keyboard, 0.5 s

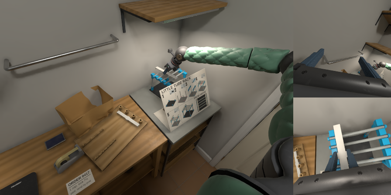R 147 577 844, -34 87 36, 72 0 69, 29. L -515 130 315, 3 7 100, 100 -6 -3, 110. Base. Head -22 45. Camera 810, 0 71 71, 100 0 0

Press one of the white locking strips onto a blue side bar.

R> d75 f15 w88 e1 x10
